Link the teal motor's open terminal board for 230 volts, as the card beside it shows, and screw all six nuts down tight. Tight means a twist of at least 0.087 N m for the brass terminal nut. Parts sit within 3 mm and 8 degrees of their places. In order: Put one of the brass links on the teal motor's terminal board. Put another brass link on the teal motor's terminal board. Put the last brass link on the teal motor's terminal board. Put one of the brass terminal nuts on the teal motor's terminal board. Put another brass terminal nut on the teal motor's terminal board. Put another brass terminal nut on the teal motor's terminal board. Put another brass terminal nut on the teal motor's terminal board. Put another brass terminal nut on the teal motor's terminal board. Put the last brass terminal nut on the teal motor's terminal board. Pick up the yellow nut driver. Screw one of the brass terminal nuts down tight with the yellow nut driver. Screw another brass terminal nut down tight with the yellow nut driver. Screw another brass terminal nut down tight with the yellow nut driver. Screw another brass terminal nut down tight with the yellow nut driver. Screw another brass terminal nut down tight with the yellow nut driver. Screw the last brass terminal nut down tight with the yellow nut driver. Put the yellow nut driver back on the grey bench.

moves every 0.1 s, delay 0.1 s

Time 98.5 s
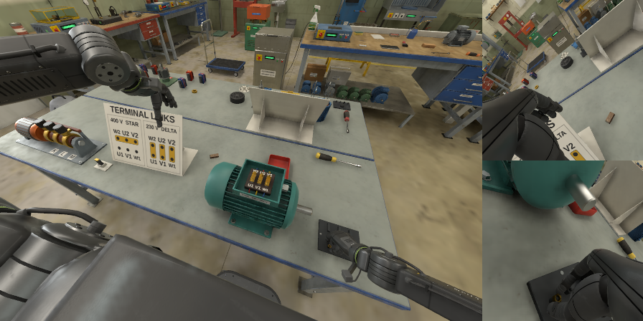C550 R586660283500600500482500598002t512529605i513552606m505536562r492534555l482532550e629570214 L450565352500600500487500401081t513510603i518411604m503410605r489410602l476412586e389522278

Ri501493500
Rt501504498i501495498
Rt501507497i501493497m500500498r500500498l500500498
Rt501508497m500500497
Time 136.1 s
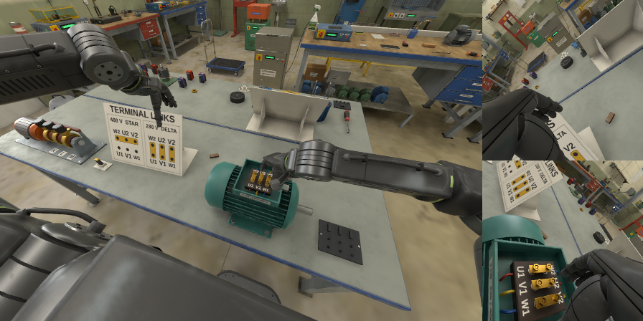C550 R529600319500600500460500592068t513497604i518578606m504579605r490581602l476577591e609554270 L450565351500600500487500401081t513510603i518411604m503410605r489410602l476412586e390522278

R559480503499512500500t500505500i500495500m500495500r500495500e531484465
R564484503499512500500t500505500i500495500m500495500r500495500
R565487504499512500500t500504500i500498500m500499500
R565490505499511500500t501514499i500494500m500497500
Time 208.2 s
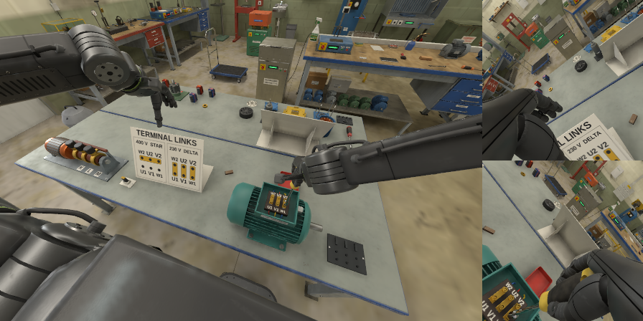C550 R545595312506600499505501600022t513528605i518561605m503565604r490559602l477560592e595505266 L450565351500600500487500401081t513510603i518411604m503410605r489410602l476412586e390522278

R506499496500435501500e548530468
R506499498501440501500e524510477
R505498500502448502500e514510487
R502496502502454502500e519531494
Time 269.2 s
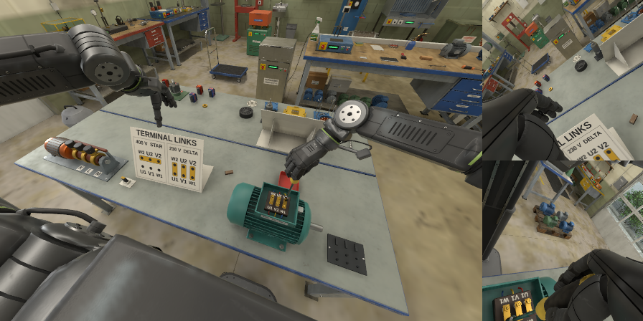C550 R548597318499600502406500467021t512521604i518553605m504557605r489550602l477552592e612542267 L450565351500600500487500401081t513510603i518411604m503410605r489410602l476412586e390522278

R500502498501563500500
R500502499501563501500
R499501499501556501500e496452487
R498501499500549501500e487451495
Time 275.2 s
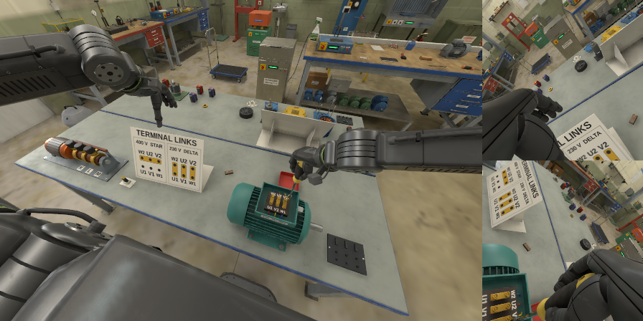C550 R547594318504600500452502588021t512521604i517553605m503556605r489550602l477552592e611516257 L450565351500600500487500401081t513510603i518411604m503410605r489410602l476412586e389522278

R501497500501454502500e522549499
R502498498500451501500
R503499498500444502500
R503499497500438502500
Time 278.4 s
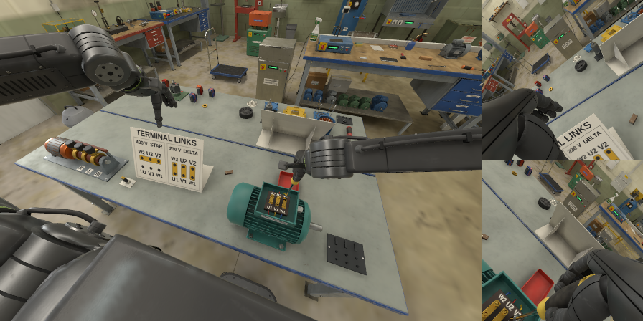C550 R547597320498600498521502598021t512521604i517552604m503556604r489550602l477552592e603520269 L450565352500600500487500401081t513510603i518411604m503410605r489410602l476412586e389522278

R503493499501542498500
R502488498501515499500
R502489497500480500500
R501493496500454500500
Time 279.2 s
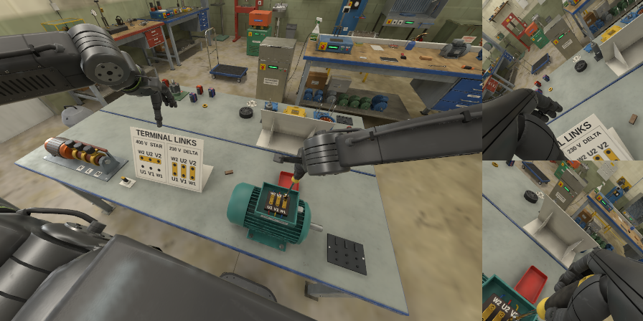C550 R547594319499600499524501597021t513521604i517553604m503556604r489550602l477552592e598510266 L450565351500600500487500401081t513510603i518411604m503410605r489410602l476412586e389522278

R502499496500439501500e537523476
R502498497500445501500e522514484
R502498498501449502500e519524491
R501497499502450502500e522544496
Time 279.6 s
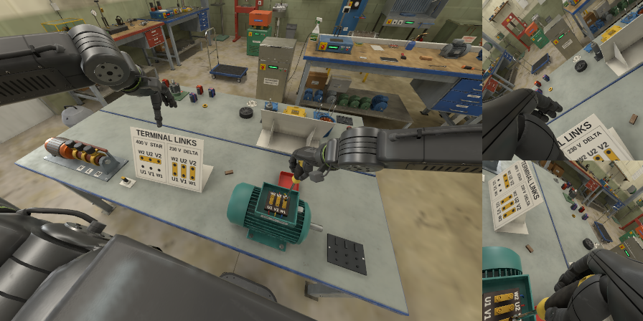C550 R547594318501600497452503588021t513521604i517553604m503556604r489550602l477552592e611516257 L450565351500600500487500401081t513510603i518411604m503410605r489410602l476412586e389522278

R502498498501449502500
R503499497500444502500
R503499497500438502500
R502498498500434502500e485535529
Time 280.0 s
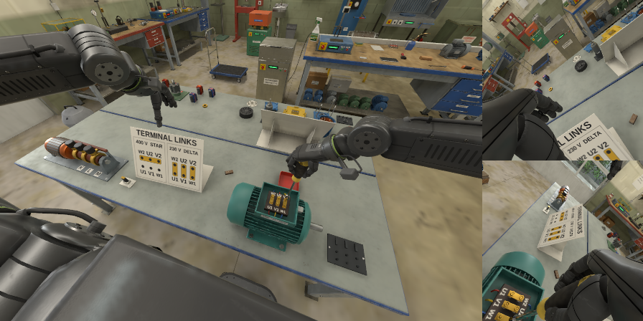C550 R548594318502600499411503546021t513521604i517553604m503556604r489550602l477552592e618531257 L450565351500600500487500401081t513510603i518411604m503410605r489410602l476412586e390522278

R501498498500434502500e475522535
R500498498499450502500
R499498498499471501500
hold
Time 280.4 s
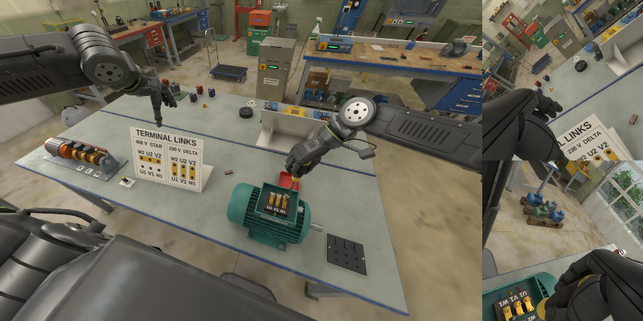C550 R548593317501600500403501474021t513521604i517553604m503556604r489550602l477552592e612540266 L450565351500600500487500401081t513510603i518411604m503410605r489410602l476412586e389522278

hold
hold
R502506498502501499500
R501512498503501499500
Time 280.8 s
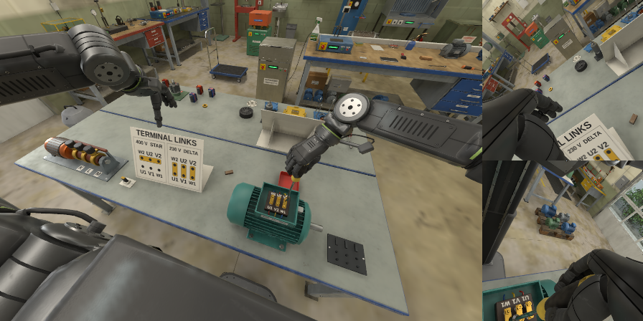C550 R548593317501600499406501465021t513521604i517553604m503556604r489550602l477552592e610541268 L450565351500600500487500401081t513510603i518411604m503410605r489410602l476412586e390522278

R501513498
R500510498502503500500e502501498
R500505498501522500500e509496490
R499502498500543500500e517487479
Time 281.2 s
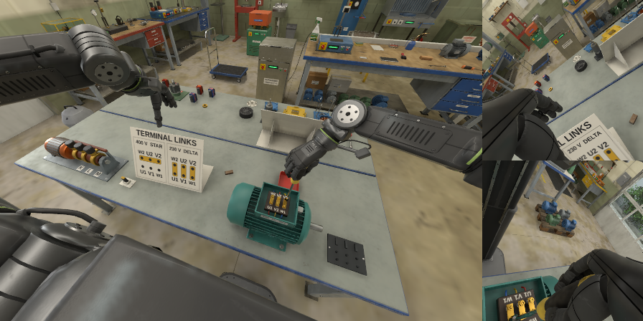C550 R548597317502600502406502466021t513521604i517553604m503556604r489550602l477552592e611542268 L450565351500600500487500401081t513510603i518411604m503410605r489410602l476412586e390522278

R499502499500559500500
R499502499500564501500i500489496r500498500e513467475
R499502500501562501500
R498502500501556501500
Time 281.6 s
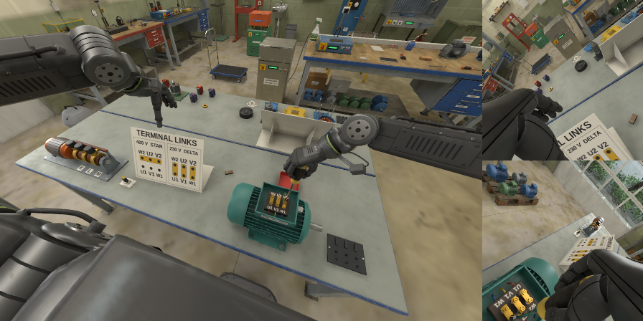C550 R548598318504600500403504523021t513521604i517552604m503556604r489550602l477552592e617536261 L450565352500600500487500401081t513510603i518411604m503410605r489410602l476412586e390522278

R498502499500552501500i499490497r500501500e489463497
R498502499500552501500e495490502
R499502500500555501500
R501502502501560501500t502527490r501497499
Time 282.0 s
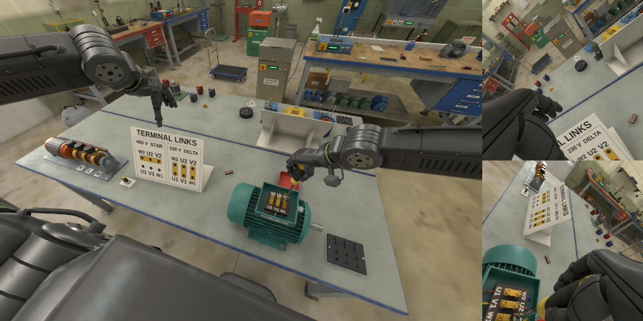C550 R547597318504600498436504577021t513521604i518552604m503556604r489550602l477552592e615523258 L450565352500600500487500401081t513510603i518411604m503410605r489410602l476412586e390522278

R502502503502564500500
R501501503502566500500e466496534
R500501503501567499500e448475537
R501502502501567499500e432457534
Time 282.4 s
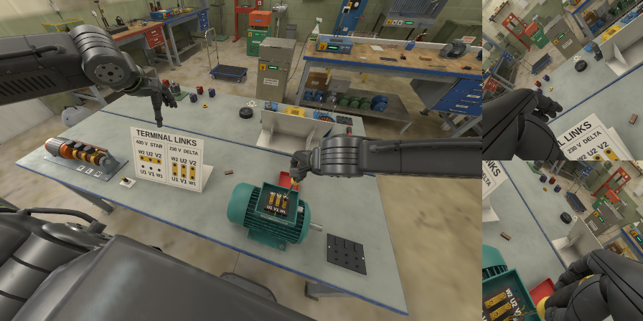C550 R547597319501600496494504600021t513521604i518552604m503556604r490549602l477552592e609525265 L450565352500600500487500401081t513510603i518411604m503410605r489410602l476412586e390522278

R502501501500566498500e426456528
R503495500501548498500e441463515
R503489499501525499500e467474502
R503488498501490499500e498483490
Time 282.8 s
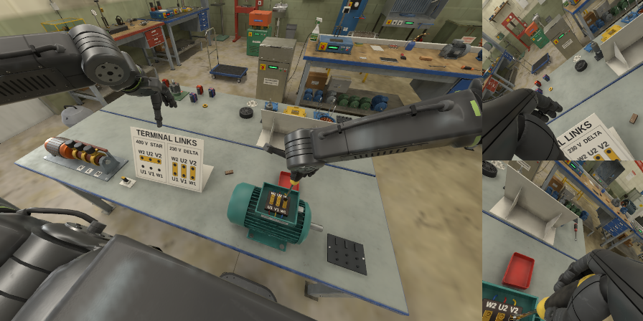C550 R548597320499600497570503571021t513521604i518553604m503556604r490549602l477552592e589511274 L450565351500600500487500401081t513510603i518411604m503410605r489410602l476412586e390522278

R501491496500461500500e526496482
R500495495500442500500e542504476
R499497495500435500500e547508472
R499498495500433500500e550516470
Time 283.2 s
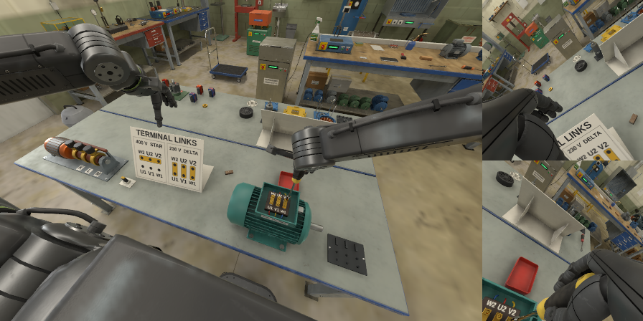C550 R547594319500600497546503588021t514521604i518553605m503556604r490549602l477552592e593508269 L450565351500600500487500401081t513510603i518411604m503410605r489410602l476412586e390521278

R499498496500433500500e550526471
R501499496501437501500e540523475
R502499496501443501500e525513482
R502498497501447501500e521519488
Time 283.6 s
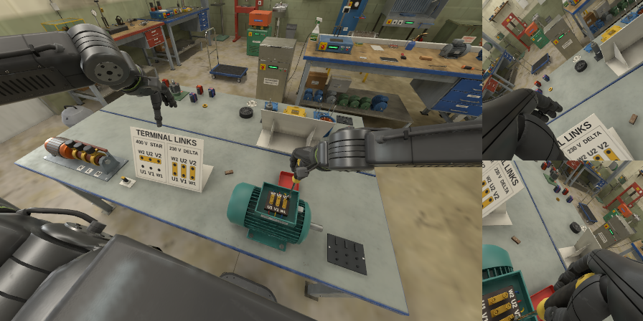C550 R547594318503600496471504596021t514521604i518553605m503556604r490549602l477552592e608514260 L450565351500600500487500401081t513510603i518411604m503410605r489410602l476412586e390522278

R501497498501448501500e525542494
R501497499501448502500e525558499
R503498498500444502500
R504499497499438502500
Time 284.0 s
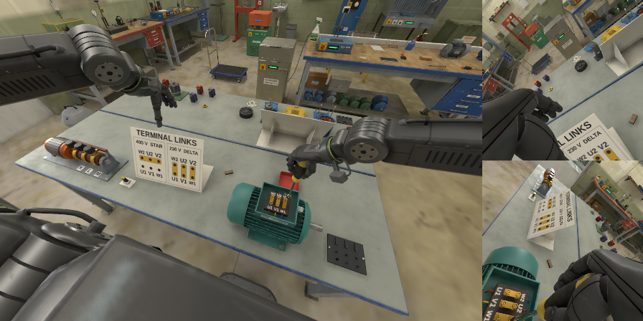C550 R547594318505600499421504561021t514521604i518553605m503556604r490549602l477552592e616525257 L450565351500600500487500401081t513510603i518411604m503410605r489410602l476412586e390522278

R503499497499434502500
R502498497499433502500e479524531
R501498498500448502500
R499498498500469501500
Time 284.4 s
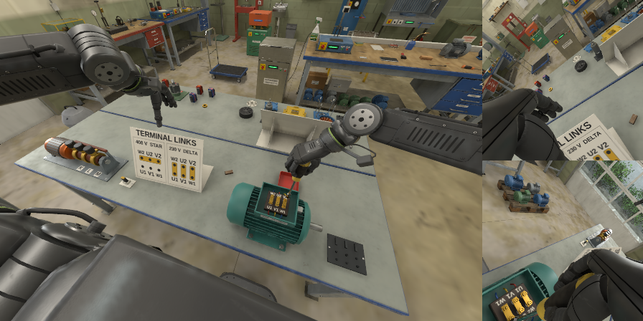C550 R548594318503600501400504491021t514521604i518553605m503556604r490549602l477552592e614539264 L450565351500600500487500401081t513510603i518411604m503410605r489410602l476412586e389522278

R499498498
hold
hold
R501506499498501500500
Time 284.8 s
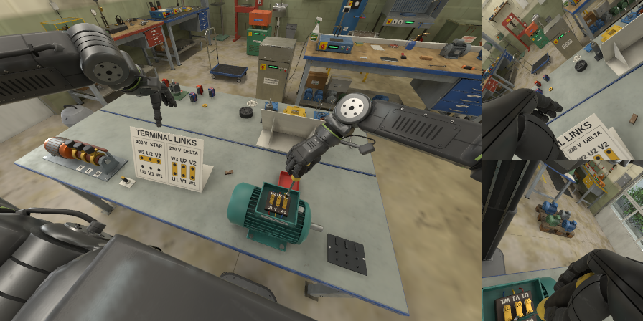C550 R548593317502600502406503465021t514521604i518553605m503556604r490549602l477552592e611540267 L450565351500600500487500401081t513510603i518411604m503410605r489410602l476412586e390522277

R500512500496501500500
R500514500
R500510500498504499500e499502501
R500505499500522499500e509494490
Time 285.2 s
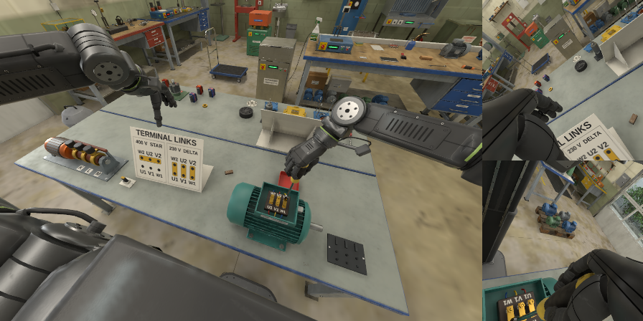C550 R548596318502600499406501465021t514521604i518553605m503556604r490549602l477552592e610542269 L450565351500600500487500401081t513510603i518411604m503410605r489410602l476412586e390522278

R500502498500543499500e518487479
R500502498501558500500
R500502498501564501500e518471471
R500502499501561501500
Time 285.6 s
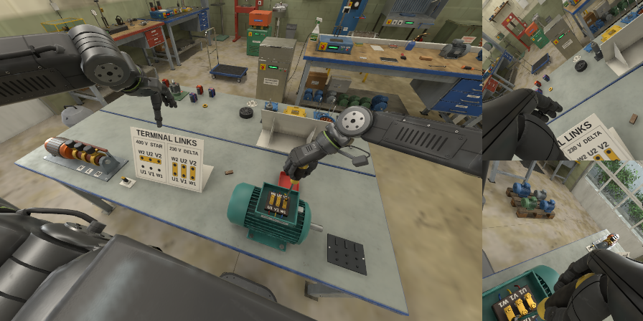C550 R548598318503600498400503504021t514521604i518553605m503556604r490549602l477552592e615539264 L450565351500600500487500401081t513510603i518411604m503410605r489410602l476412586e390522278

R500502500501556501500
R499501499500551501500e490459494
R499501498500550501500t500527490m501487495r500499499e494481498
R499501498500550501500
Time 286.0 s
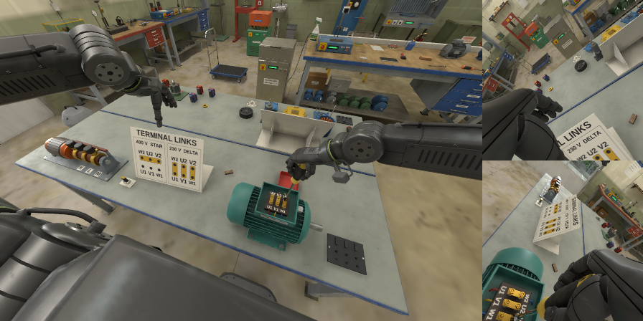C550 R548597319501600497425503567021t514521604i518553604m503556604r490549602l477552592e615525258 L450565352500600500487500401081t513510603i518411604m503410605r489410602l476412586e390522278

R500501500501555501500
R501501501502561501500
R501501502502565500500e476501530
R500499502502567500500e459486536
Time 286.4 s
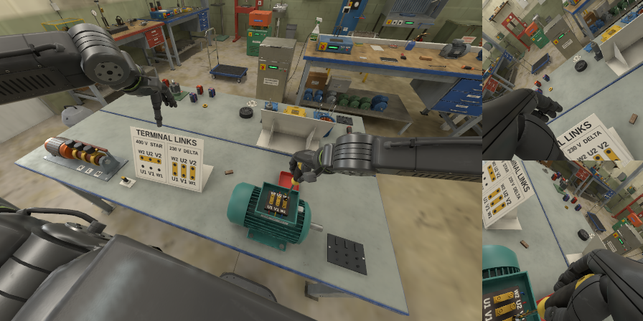C550 R547598319499600496479504598021t513521604i518553605m503556604r489549601l477552592e613525261 L450565352500600500487500401081t513510603i518411604m503410605r489410602l476412586e390522278

R499498500501567499500e441465537
R500498499501566499500e428456532
R501493499501551498500e441462520
R502486499501530498500e462471506
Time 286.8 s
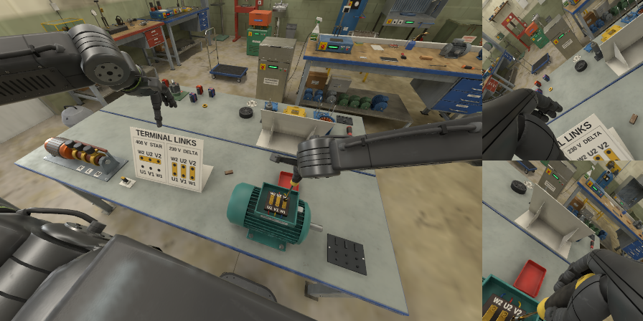C550 R547598319496600499554503584021t513521604i518553605m503556604r489549601l477552592e597517272 L450565351500600500487500401081t513510603i518411604m503410605r489410602l476412586e389522278

R502485498501497499500e492480492
R502489498500467500500e518488481
R502495497500445500500e535497474
R500497496500436500500e544507471
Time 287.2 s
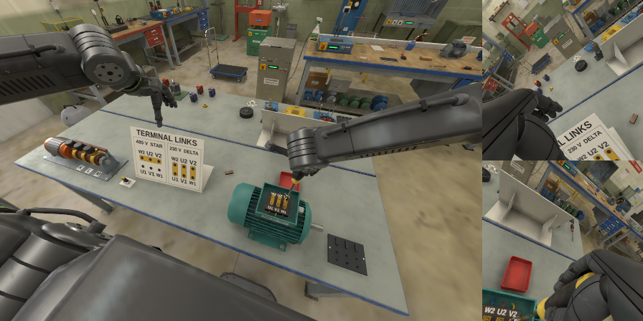C550 R548595319497600500563502578021t513521604i518553605m503556604r489549601l477552592e591509271 L450565351500600500487500401081t513510603i518411604m503410605r489410602l476412586e391521278

R500498496500433500500e551520469
R499498496500433500500e551529471
R500499497500436501500e540525475
R501498497501442501500
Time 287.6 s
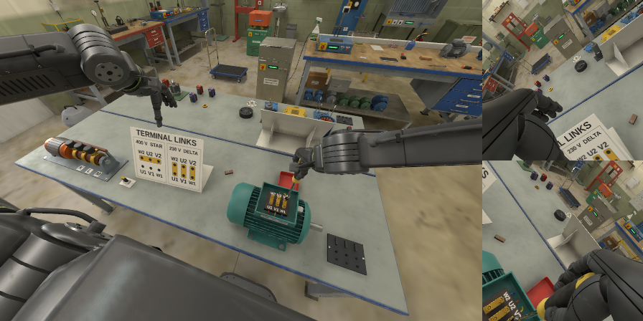C550 R547594319499600496491503600021t513521604i518553605m503556604r489549601l477552592e606513261 L450565351500600500487500401081t513510603i518411604m503410605r489410602l476412586e390522278

R502498498501446502500e518520490
R501497499502448502500
R501497499501447502500
R502498498500444502500
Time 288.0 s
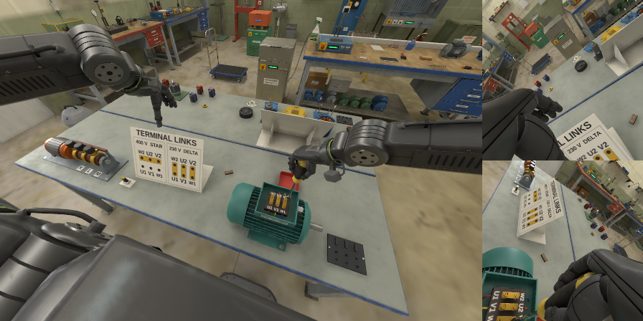C550 R547594318501600496437504578021t513521604i518553605m503556604r489549601l477552592e614520257 L450565351500600500487500401081t513510603i518411604m503410605r489410602l476412586e389522278

R502498498500439501500e499547520
R502499498499435502500
R500498498499433502500e476527535
R499498497499446502500
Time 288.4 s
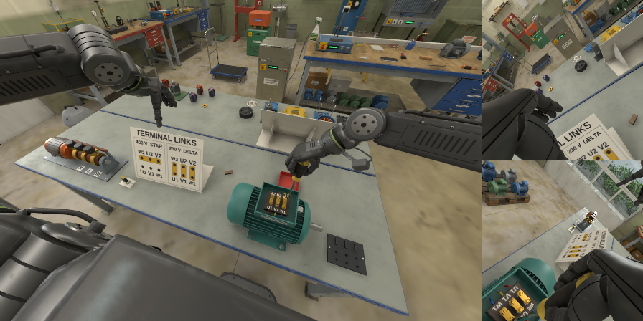C550 R548594318503600498401504513021t513521604i518553605m503556604r489549601l477552592e615536262 L450565351500600500487500401081t513510603i518411604m503410605r489410602l476412586e389522278

R499498498500468501500
hold
R501499497500497500500
hold
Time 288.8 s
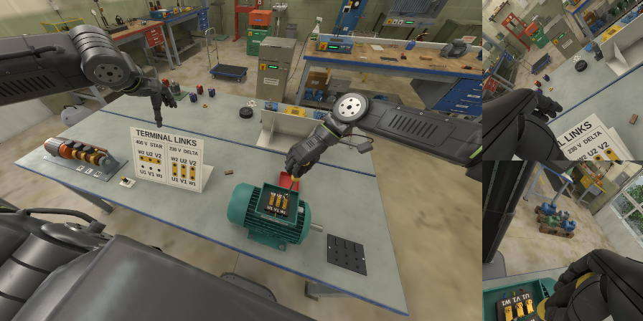C550 R548593318502600499406502466021t513521604i518553605m503556604r489549601l477552592e610540268 L450565351500600500487500401081t513510603i518411604m503410605r489410602l476412586e390522277

hold
R500504499499500500500
R500510499
R500513498
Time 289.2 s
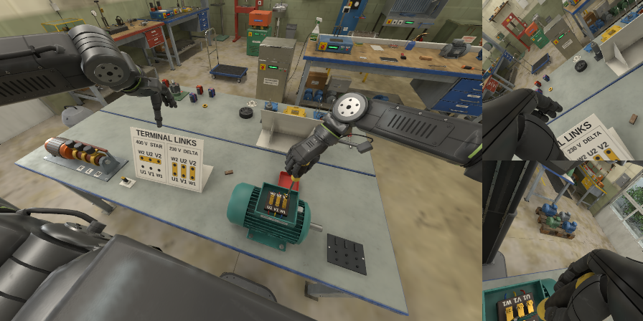C550 R548594318502600499406502465021t513521604i518553605m503556604r489549601l477552592e610541269 L450565351500600500487500401081t513510603i518411604m503410605r489410602l476412586e389522278

R500511498
R500507498500514500500e506500494
R500503498500536500500e516492482
R501502498500556500500
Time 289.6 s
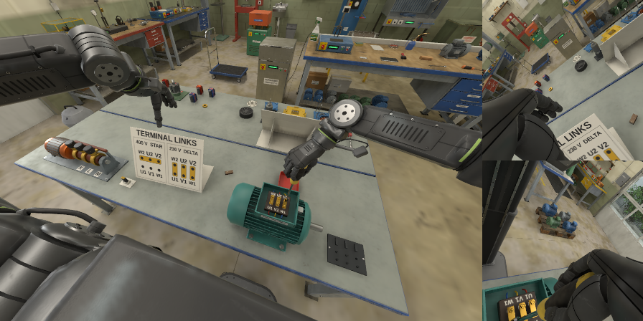C550 R548598318502600498405501468021t513521604i518553605m503556604r489549601l477552592e610542269 L450565351500600500487500401081t513510603i518411604m503410605r489410602l476412586e390522278

R501502498501566500500e521473469
R500502499501564501500
R499502500501557502500e498453485
R499502500501550502500e488451493
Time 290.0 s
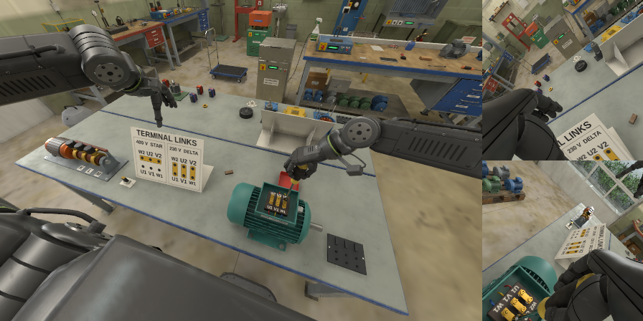C550 R548598318502600497407503536021t513521604i518553604m503556604r489549601l477552592e617534260 L450565352500600500487500401081t513510603i518411604m503410605r489410602l476412586e390522279

R500502498500547501500e489466497
R500502498499547501500e496492501
R500502499500549501500
R501502501501555500500
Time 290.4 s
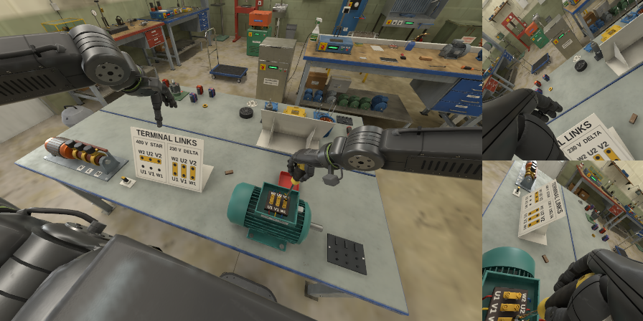C550 R547598318499600496442503581021t513521604i518553604m503556604r489549601l477552592e615522258 L450565352500600500487500401081t513510603i518411604m503410605r489410602l476412586e390522278

R502502501502561500500
R501501501502566500500e469498533
R500502501501568500500e450478538
R500502501501569499500e430459537
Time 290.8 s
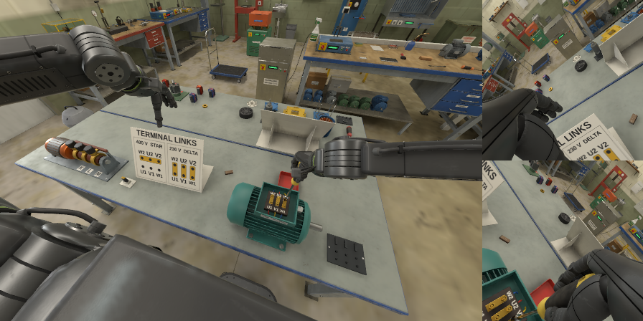C550 R547598319497600497496502600021t513521604i518552604m503556604r489549601l477552592e610525264 L450565352500600500487500401081t513510603i518411604m503410605r489410602l476412586e389522279

R501501500500568499500e423456531
R502496499501552498500e436462518
R502489499501528499500e463473504
R502488499501493499500e495483491
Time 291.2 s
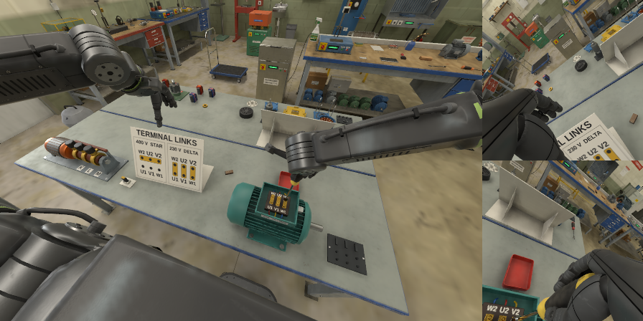C550 R548597319496600501574502568021t513521604i518553604m503556604r489549601l477552592e589511274 L450565352500600500487500401081t513510603i518411604m503410605r489410602l476412586e390522278

R502492497500463500500e525495482
R502497496500442500500
R500500495500434500500
R499500496500431500500e557524470
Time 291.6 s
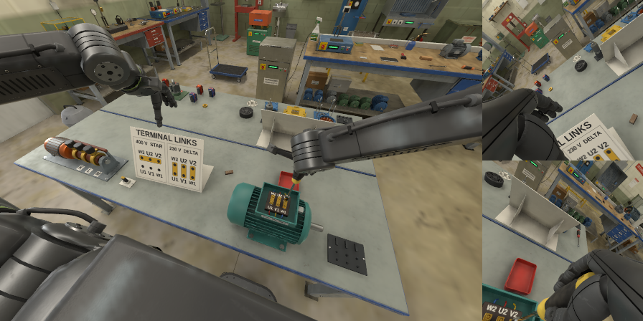C550 R548595319497600500561502579021t513521604i518553605m503556604r489549601l477552592e592507269 L450565351500600500487500401081t513510603i518411604m503410605r489410602l476412586e390521277

R499501496500431500500e555531470
R500500497501437501500e541525474
R502500498501444501500
R502499498501450501500e512507490
